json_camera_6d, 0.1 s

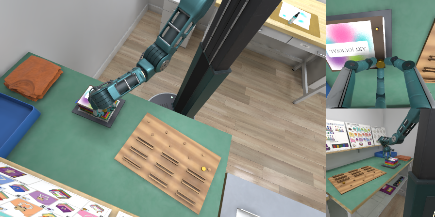R -286 7 808, -15 43 89, 56 78 -28, 21, tips 0 -19 152, 16 9 152, -16 9 152. Base. Camera 863, 15 -43 -89
{"arm": {"position": [-0.286, 0.007, 0.808], "rotation": [0.817, -0.451, 0.358, 0.555, 0.783, -0.281], "gripper": 0.021, "thumb": [0.000, -0.019, 0.152], "index": [0.016, 0.009, 0.152], "middle": [-0.016, 0.009, 0.152]}, "base": [0.000, 0.000, 0.000]}

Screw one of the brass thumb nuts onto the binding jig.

{"arm": {"position": [-0.285, 0.007, 0.808], "rotation": [0.436, -0.777, 0.453, 0.887, 0.458, -0.068], "gripper": 0.023, "thumb": [0.000, -0.021, 0.152], "index": [0.016, 0.010, 0.152], "middle": [-0.016, 0.010, 0.152]}, "base": [0.000, 0.000, 0.000]}
